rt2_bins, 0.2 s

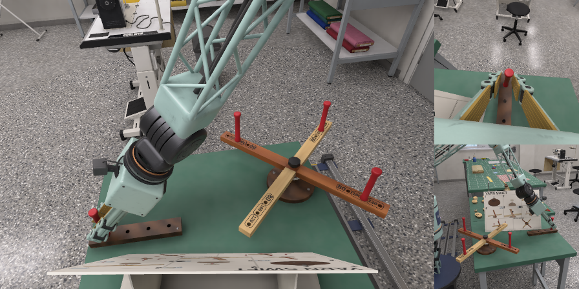R 974 -411 62, 63 -4 -78, -6 -100 0, 33. Camera 718 -30 623, -5 -73 -68, -99 12 -5

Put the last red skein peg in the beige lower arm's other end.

0 128 128 128 128 128 128 207
